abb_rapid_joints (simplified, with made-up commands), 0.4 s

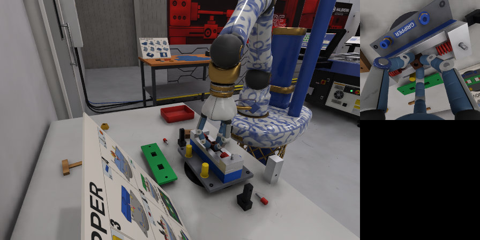R joints -13 26 5 95 -3 59 5, 516 135 97, 0 0 -100, 97 24 0, 16, tips 0 -20 146, 7 4 147, -18 10 146. Torso joints 487. Base. Camera 899 411 394, -60 -67 -44, -75 66 2
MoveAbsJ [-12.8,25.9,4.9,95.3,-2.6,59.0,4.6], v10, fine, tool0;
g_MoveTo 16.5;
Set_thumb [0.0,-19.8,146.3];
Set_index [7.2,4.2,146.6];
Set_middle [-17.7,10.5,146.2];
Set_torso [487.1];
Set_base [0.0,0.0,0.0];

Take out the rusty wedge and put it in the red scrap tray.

MoveAbsJ [-12.8,25.4,5.0,94.7,-2.6,60.1,4.5], v10, fine, tool0;
g_MoveTo 0.4;
Set_thumb [0.0,-15.3,144.9];
Set_index [4.2,2.6,144.5];
Set_middle [-12.2,7.2,143.9];
Set_base [0.1,0.0,0.0];
